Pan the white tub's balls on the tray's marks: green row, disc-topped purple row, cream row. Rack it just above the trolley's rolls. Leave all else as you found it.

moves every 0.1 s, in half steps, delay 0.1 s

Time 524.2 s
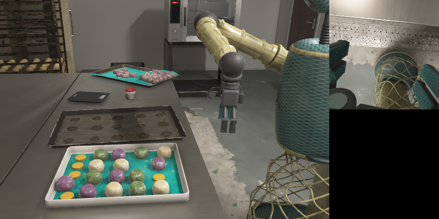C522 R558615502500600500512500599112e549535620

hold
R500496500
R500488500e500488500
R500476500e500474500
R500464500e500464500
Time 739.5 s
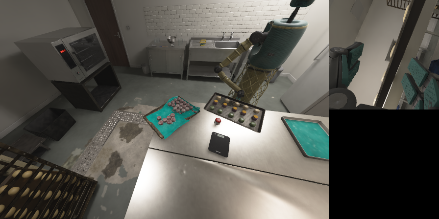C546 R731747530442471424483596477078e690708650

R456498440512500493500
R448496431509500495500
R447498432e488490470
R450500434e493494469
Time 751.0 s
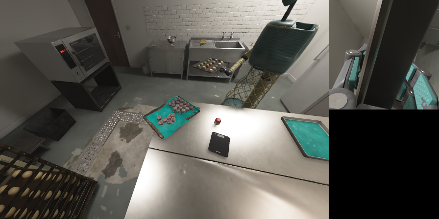C546 R718729725434474570478596516052e851714756

B500500461
B500500466
R497490499512500512500 B500500471
B500500477
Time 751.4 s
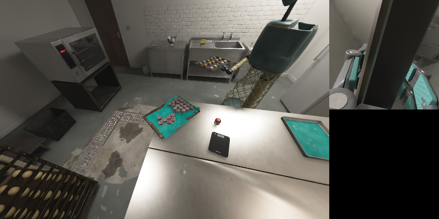C546 R729729738443474578480596518052e864715753

B500500483
R500488500519500507500 B500500489
R500488500521500508500 B500500495
R498490501522500510500
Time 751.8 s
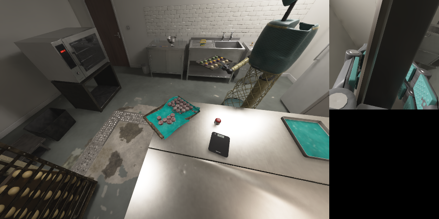C546 R734729742446473580482596520052e868714752

hold
hold
R500490500514502508500
hold
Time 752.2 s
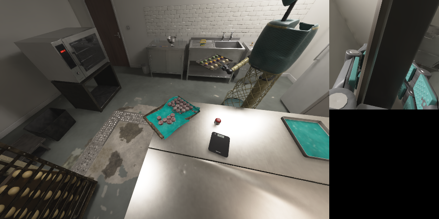C546 R734729742445471579482596523052e868714752

R500490500516500511500
hold
R501488502515500509500
hold
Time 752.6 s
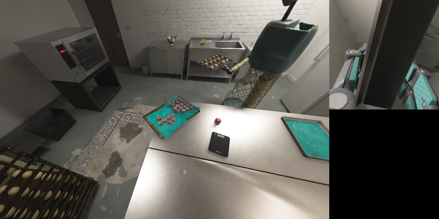C546 R734730742445470578482595524052e868714752

R500492500513500511500
B501500500
B504500502
B507500503
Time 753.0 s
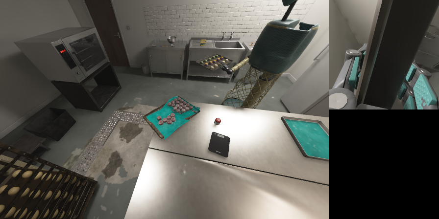C546 R734730742445470578482595524052e867714753

B511500504
B514500506
B518500508
B521500509
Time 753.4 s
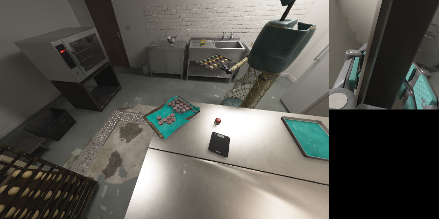C546 R729730745444470577481595524052e862714758

B525500510
B528500512
B532500514
B535501515
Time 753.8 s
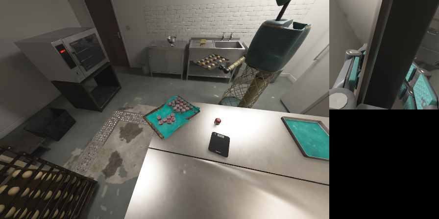C546 R719730751442470575481595523052e850714769

B538501516
B541501515
B544501516
R498490501513502511500 B546501518
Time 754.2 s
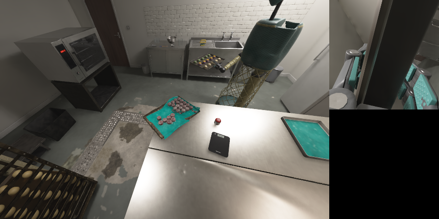C546 R703730759438470572479595522052e833714784

R497490499 B549501520
B552501521
B555501522
B557501523
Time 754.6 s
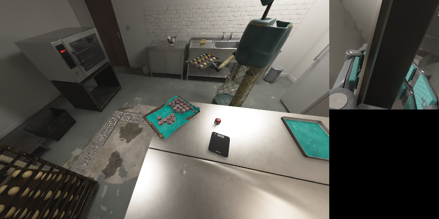C546 R682730768433470568478595521052e810714802

R498490501 B559501524
B562502525
B564502527
B566502526
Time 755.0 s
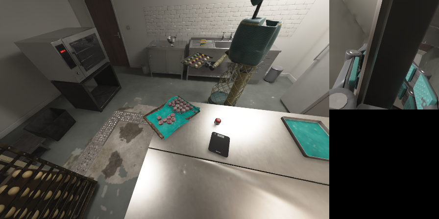C546 R660730776429470564477595520052e788714816

R499490503512500512500 B568502526
B569502527
B570502528
B572502528
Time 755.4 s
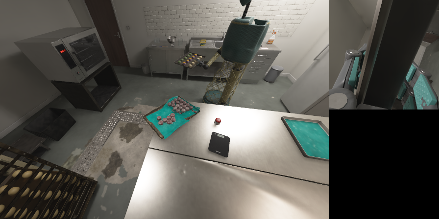C546 R627730786423470556476595517052e746714840

B573502529
B574502530
B575502530
B576502530
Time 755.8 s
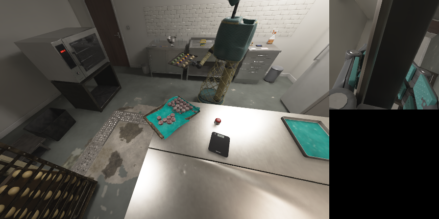C546 R594730792418470549474595515052e708714857

B576502531
B576502531
B577503531
B577503532
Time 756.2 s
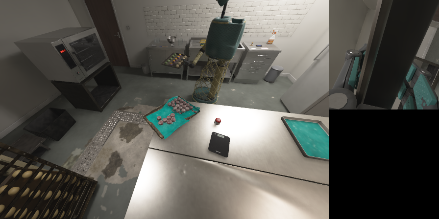C546 R564730795414470542473595513052e677714868

B577502530
B576502529
B576503531
B576503531
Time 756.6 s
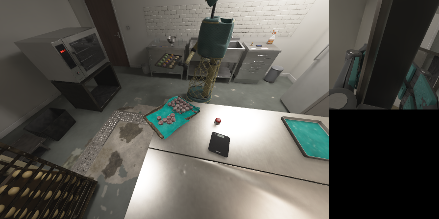C546 R525730796410470533472595510052e623714880

B575502528
B574502528
B572502530
R501488497506502517500 B571502529
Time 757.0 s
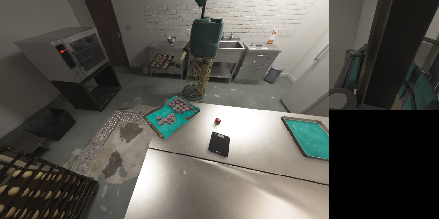C546 R491730792408470525471595508052e582714886

B570502528
B569502528
B567502527
R501490502500502516500 B565502526
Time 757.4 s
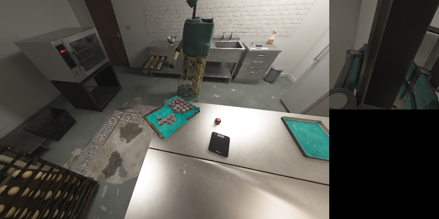C546 R459730786406470516470595505052e542714888

B563502525
B561502523
B559502522
R499488503 B557501521
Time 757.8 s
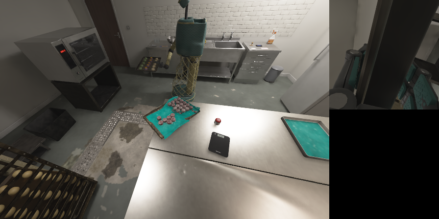C546 R432730778405470508470595502052e507714886

R501488502502504518500 B554501520
B551501520
B549501519
R500488500500496516500 B546501517
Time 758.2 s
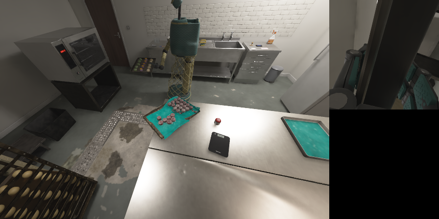C546 R409730771405470505470595501052e478714883

B542501516
B539501515
B537501513
B534500511
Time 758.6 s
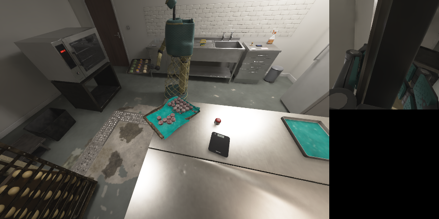C546 R392730763405470499470595500052e456714879

R497490499499498517500 B531500510
B527500510
B524500509
B520500508
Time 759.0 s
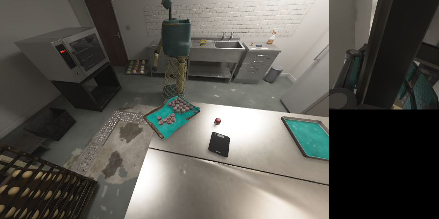C546 R379730758405470495470595498052e440714876

B517500507
B513500506
B510500505
B506500504
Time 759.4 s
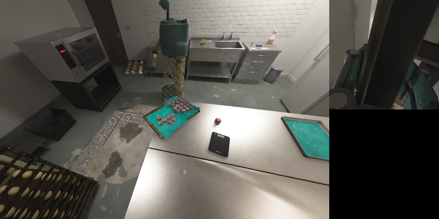C546 R373730755405470493470595497052e433714875

hold
hold
hold
hold
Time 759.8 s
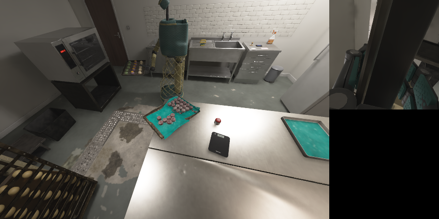C546 R372730754405470492470595497052e432714875

R498490501497502518500
hold
hold
R500490500
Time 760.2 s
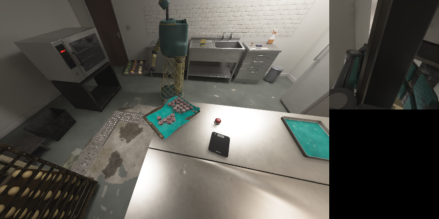C546 R372730754405469493470595497052e432714874

hold
hold
R500492500
B501500500
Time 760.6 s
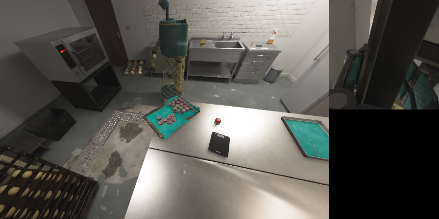C546 R372730754405470493470595497052e432714874

B504500502
B508500503
B511500504
B514500505
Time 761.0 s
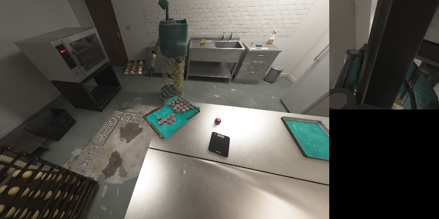C546 R370730753405469493470595497052e428714873

B517500506
R500488500499500517500 B521500507
B525500509
B528500510
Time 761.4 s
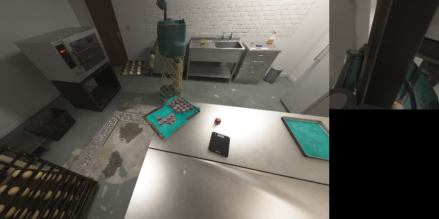C546 R364730750405469491470595496052e421714871

B530500511
B533500513
B537500514
B540500516
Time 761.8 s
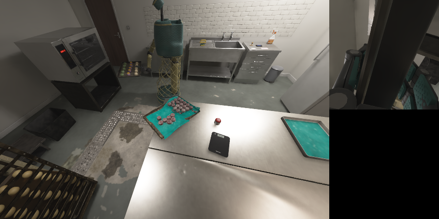C546 R351730743406469487470595495052e399714865

B543501517
B546501519
R499490498 B549501518
B551501519
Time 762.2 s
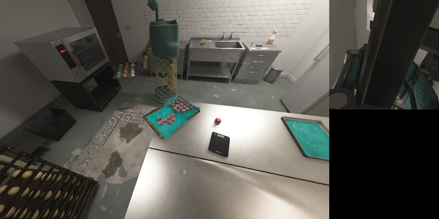C546 R333730732407470481470595493052e375714857

B553501521
B556501522
R501490497 B558501522
B560501523
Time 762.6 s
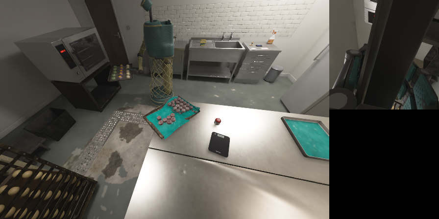C546 R313730718408470476471595491052e346714845

R497490499496500517500 B562501524
B565502526
B567502527
B568502525
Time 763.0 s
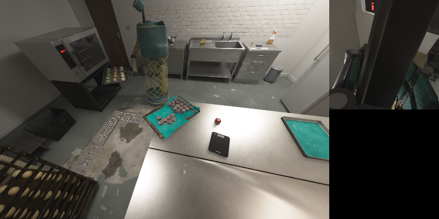C546 R291730699410469469471595489052e314714828

B569502525
B571502527
B572502527
B573502528
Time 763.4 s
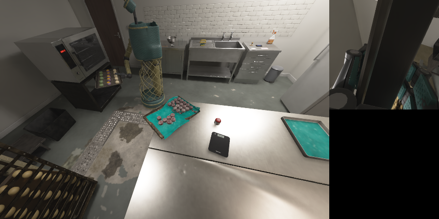C546 R268730678413469462472595487052e280714808

B574502529
B575502529
B576502529
B576502529
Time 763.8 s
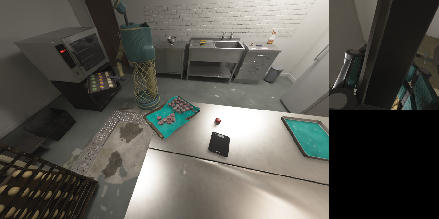C546 R246730652417469454474595485052e246714783

B577502530
B577502530
B577502530
B577502529
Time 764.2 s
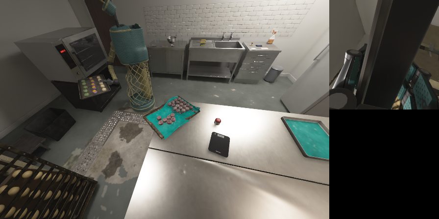C546 R225730624421469446475595482052e213714754

B577502530
B576503530
B575503530
B575502527
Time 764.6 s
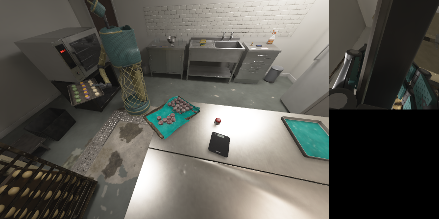C546 R209730598425469441477595480052e191714730

B574502526
R497490502491504515500 B574502528
B573502528
B571502527
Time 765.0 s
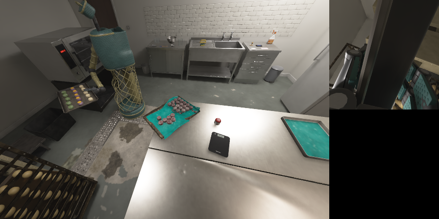C546 R193730565432469434477595479052e158714690

B569502527
B567502526
R502490499 B566502525
R500492496486500508500 B565502524
